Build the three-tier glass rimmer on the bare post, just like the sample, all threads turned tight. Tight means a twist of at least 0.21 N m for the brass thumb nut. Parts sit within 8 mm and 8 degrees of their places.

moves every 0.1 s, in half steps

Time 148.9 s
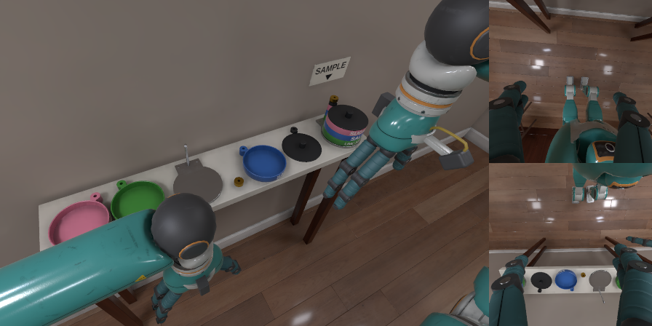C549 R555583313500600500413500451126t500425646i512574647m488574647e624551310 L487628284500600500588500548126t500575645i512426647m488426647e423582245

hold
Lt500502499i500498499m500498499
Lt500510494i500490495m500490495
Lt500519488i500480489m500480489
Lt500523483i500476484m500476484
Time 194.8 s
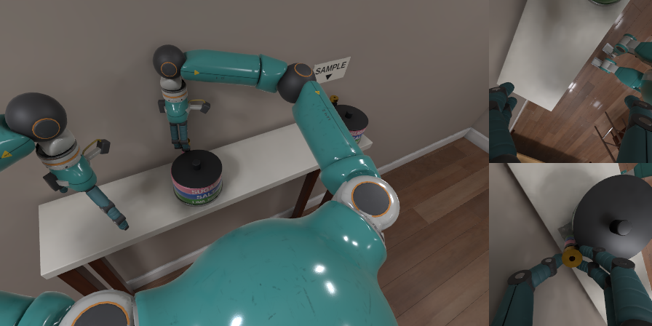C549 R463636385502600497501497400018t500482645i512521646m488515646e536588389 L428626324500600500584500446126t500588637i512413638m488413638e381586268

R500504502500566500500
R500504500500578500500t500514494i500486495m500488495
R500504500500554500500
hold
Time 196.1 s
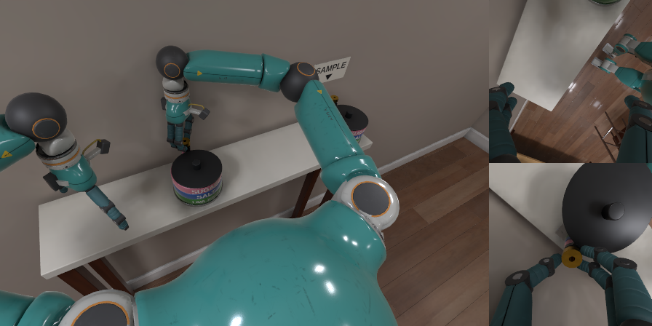C549 R464637385500600498474498404023t500479645i512523646m488516646e538588390 L428626324500600500584500446126t500588637i512413638m488413638e381586268

R500500496514390503500i500503500m500504500
R500500498514388501500i500499500m500503500
R500502500510386501500m500504500
R500498502504386502500
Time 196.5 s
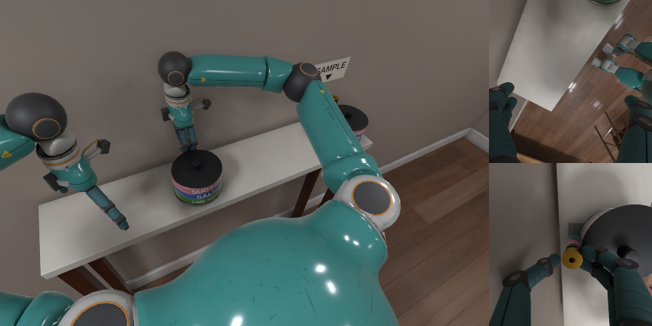C549 R463637385495600506560508420029t500476645i512524646m488521646e540589391 L428626324500600500584500446126t500588637i512413638m488413638e381585267

R502500502500386500500
R500500500500394500500
R500500500500434500500
R500500500500474500500
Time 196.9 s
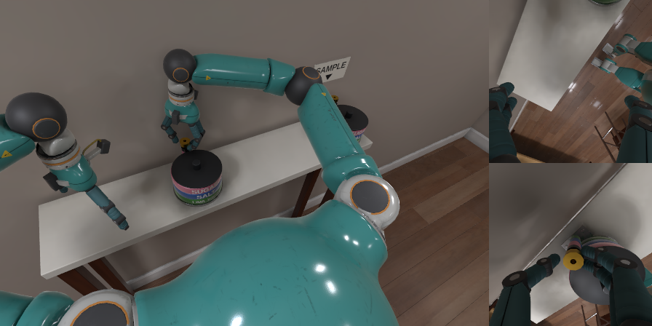C549 R463637385492600502597508478031t500476645i512524646m488523646e541592392 L428626324500600500584500446126t500588637i512413638m488413638e381585267

Rm500499500
hold
Rt500504500i500496500m500501500
R500500498500504498500t500511500i500489500
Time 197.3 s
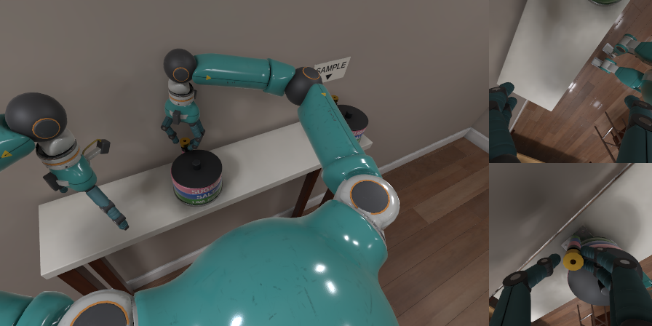C549 R463637385492600501598508480028t500478645i512522646m488524646e541592392 L428626324500600500584500446126t500588637i512413638m488413638e381585267

R500500496500508498500t500501500i500499500m500499500
R500500496500512500500t500502499i500498499m500495499
R500500498500522500500t500506496i500495497m500491498
R498500500500560500500t500510495i500492496m500490497
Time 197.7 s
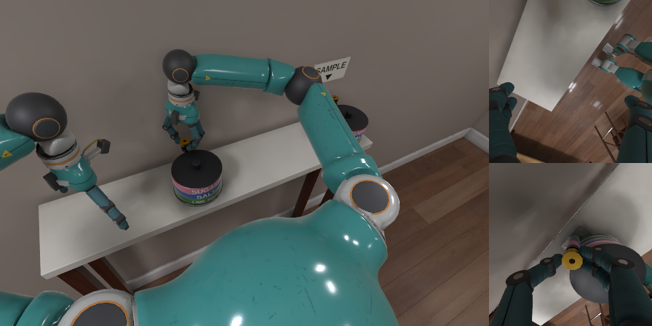C549 R464637384493600503593507465021t500482644i512520646m488520646e541591392 L428626324500600500584500446126t500588637i512413638m488413638e381585267

R498500500500598500500t500506497i500494498m500494498e494482494 Le500500498
R498500500500616500500t500506499i500493499m500494499
R498498498500618500500t500507498i500492498m500493499
R498498498500620500500t500509497i500491497m500492498
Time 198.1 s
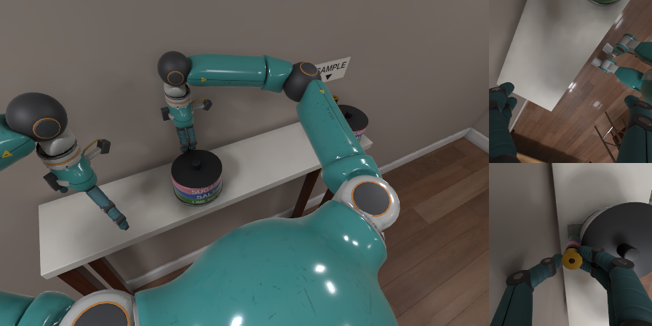C549 R464637385498600507536508407020t500482644i512519646m488519646e539588390 L428626324500600500584500446126t500588637i512413638m488413638e381585267

R498500498500620500500t500511496i500490497m500492498
R496500500500620500500
R496500500500620500500
R496500498500620502500
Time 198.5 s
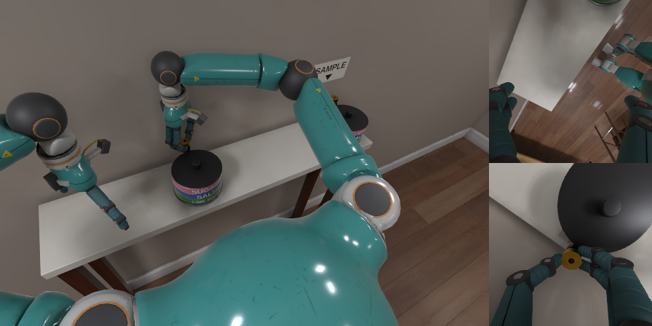C549 R464637385504600507451508413019t500481644i512519646m488518646e536586389 L428626324499600500584500446126t500588637i512413638m488413638e381585267

R494500500500614502500e488482491
R494500500500580500500
R494500500500546500500
R494500500500528500500
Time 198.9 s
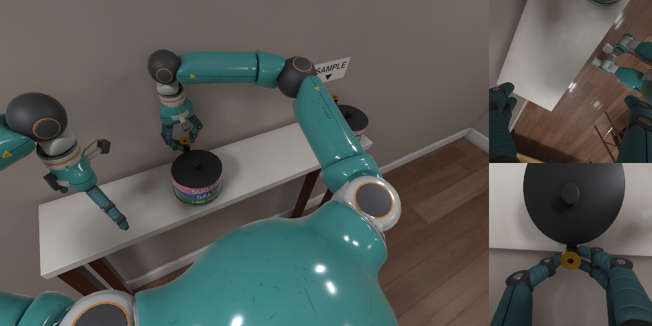C549 R464637385507600504414508449019t500481645i512518646m488517646e535583387 L428626324499600500584500446126t500588637i512413638m488413638e381585267

R494500500500524502500i500493498
R494500500500524502500
R494500500500522502500
R494500500500522500500
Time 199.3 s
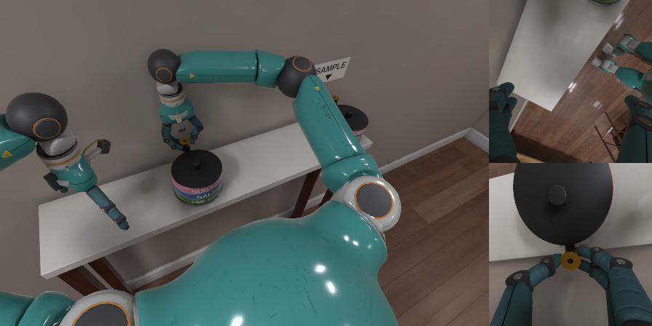C549 R464637385508600503408508463020t500480645i512518646m488517646e534583387 L428626324499600500584500446126t500588637i512413638m488413638e381585267

R494500500500522500500e496482492
R494500496498522500500e497446478
R494500498498522502500e496412460
R494500500500516502500e496430464
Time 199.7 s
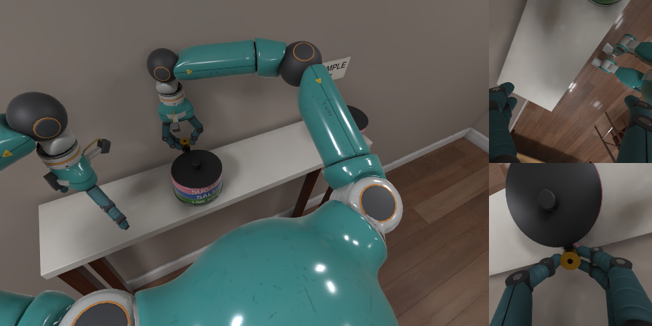C549 R464637385509600501402509480020t500480645i512517646m488516646e534572383 L428626324499600500584500446126t500588637i512413638m488413638e381585267

hold
hold
hold
R494500500500496502500t500507498i500497499m500498499
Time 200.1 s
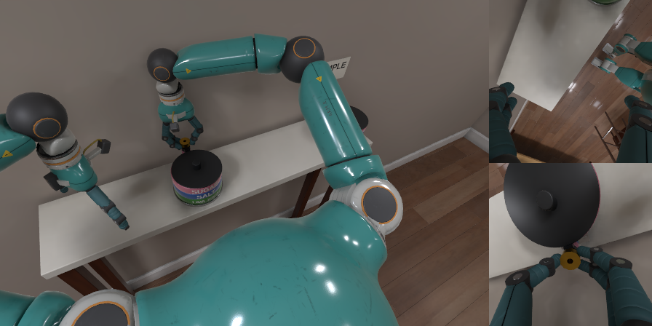C549 R464637385508600501402509482020t500480645i512517646m488516646e533569381 L428626324499600500584500446126t500588637i512413638m488413638e381585267

R494500500500492502500t500501500i500499500m500499500
R494500500500488502500t500499500i500501500m500501500
R496500500500476500500t500498500i500503500m500503500
R498500500500440500500t500498499i500505500m500505500
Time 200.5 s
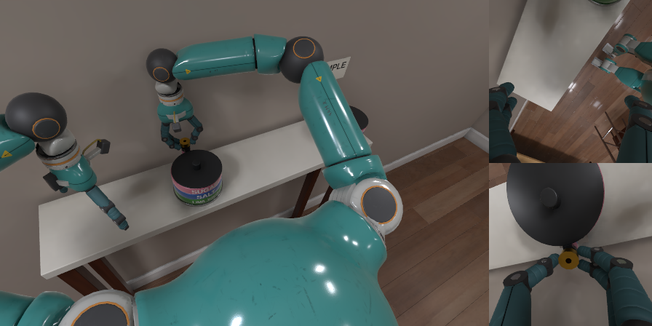C549 R464637384508600503406508467026t500476646i512519646m488518646e533569381 L428626324500600500584500446126t500588637i512413638m488413638e381585267

R500500502500402500500i500504500
R502500502500384500500
R502502500500380500500t500501500i500502500m500502500
R502500500500380500500t500500501i500502500m500503500
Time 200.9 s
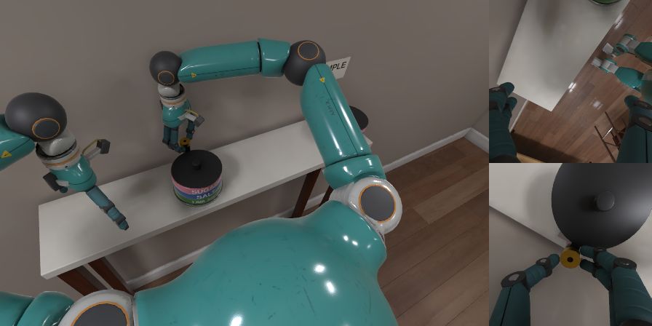C549 R464637385503600507462508408029t500475645i512522646m488522646e536572384 L428626324500600500584500446126t500588637i512413638m488413638e381585267

R500500500500380500500m500503501e519510511
R500500498500380500500
R500500498500380500500t500499500i500501501
R500500498500380500500
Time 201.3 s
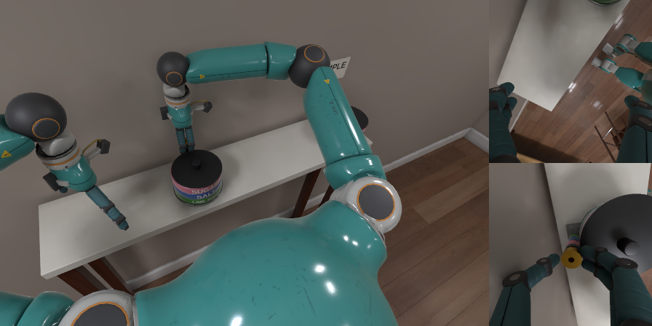C549 R464637384496600507548508412032t500475646i512524647m488524647e540575386 L428626324500600500584500446126t500588637i512413638m488413638e381585267

R500500500500380500500
R500500500500380500500
R500500498500388500500e506516508
R502500500500430500500
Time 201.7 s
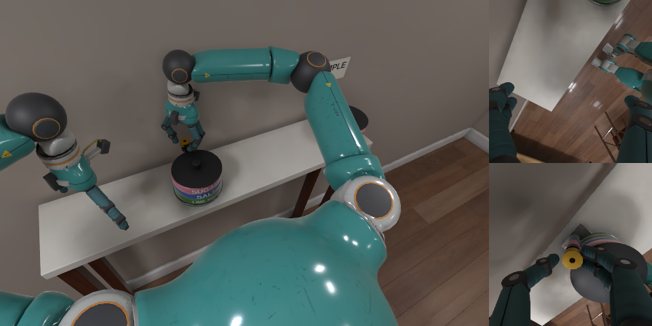C549 R464637384493600502597508475033t500474646i512524647m488524647e543580389 L428626324500600500584500446126t500588637i512413638m488413638e381585267

R500500500500474500500
hold
hold
R500500500502504500500t500504500i500495500m500496500
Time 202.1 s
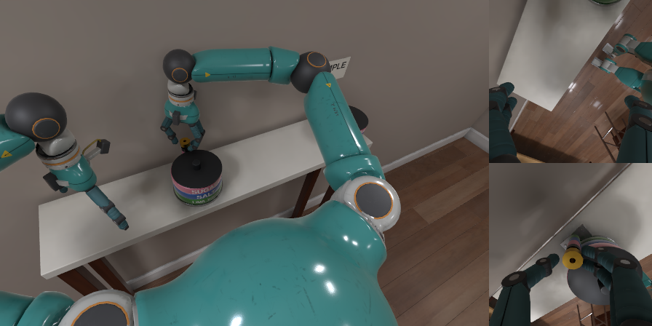C549 R464637384492600501598508480033t500474646i512524647m488524647e543581389 L428626324500600500584500446126t500588637i512413638m488413638e381585267

R500500500502508500500t500512500i500488500m500488500
R500500500500512500500t500510500i500491500m500491500
R500500500500522500500t500501499i500497498m500500499
R498500500500560500500t500504496i500494496m500497497
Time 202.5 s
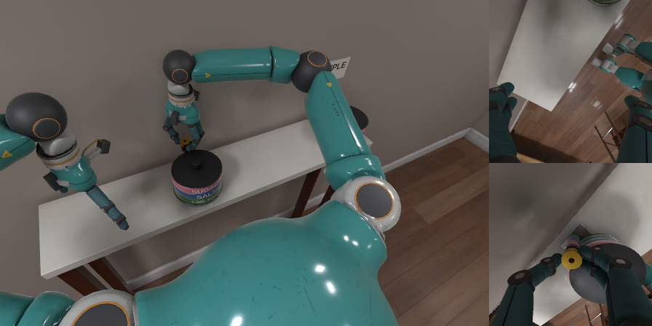C549 R464637384493600503593508465023t500480646i512520647m488520647e543580389 L428626324500600500584500446126t500588637i512413638m488413638e381585267

R498500500500598500500t500510494i500491495m500493496
R498500500500616500500
R500498502500620500500t500512496i500489497m500491498
R500496502500620500500e485474485
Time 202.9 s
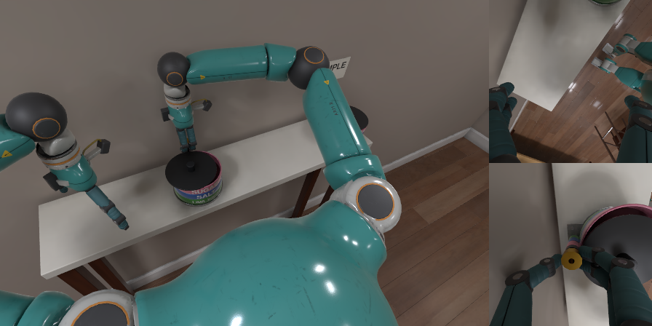C549 R464637385497600507546508412021t500481644i512520646m488518645e540577387 L428626324500600500584500446126t500588637i512413638m488413638e381585267

R500498500500620500500
R498498500500620500500
R498498502500620500500 L500500500
R500498502500620500500
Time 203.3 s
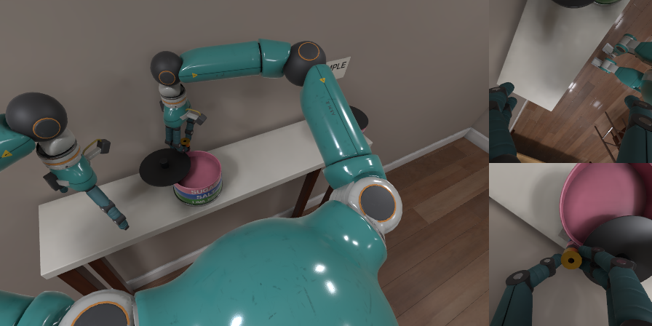C549 R464637385505600506451508413020t500481645i512519647m488518646e537573384 L428626324499600500584500446126t500588637i512413638m488413638e381585267

R500498502500620500500e487480485
R498498502500620500500
R498498502502612500500t500511496i500491497m500494498
R494498506502574502500t500513495m500492497
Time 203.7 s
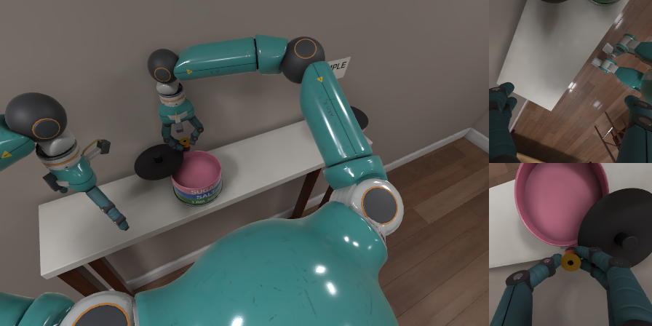C549 R465637384508600501403508476020t500480645i512515646m488519646e534569381 L428625324499600500584500446126t500588637i512413638m488413638e381585267

Ri500497498m500490496
Ri500497499
hold
Rt500510497m500493498
R496500508502498500500t500503499i500499500m500498500
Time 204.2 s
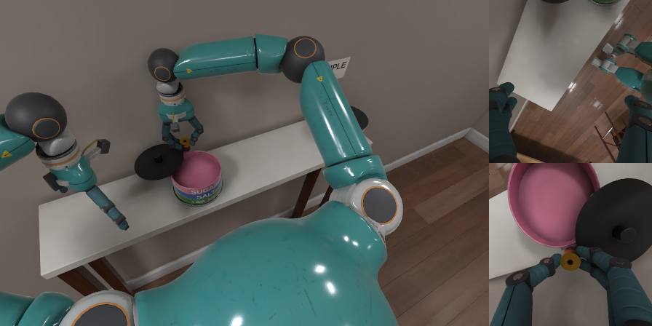C549 R464637384508600501402508481020t500480645i512516646m488519646e534569381 L428625324499600500584500446126t500588637i512413638m488413638e381585267

R496500508502494500500t500499500i500501500m500501500
R498500506500488500500t500498500i500502500m500502500
R498500504500474500500t500498500i500503500m500504500
R500502502500438502500t500498499m500504500
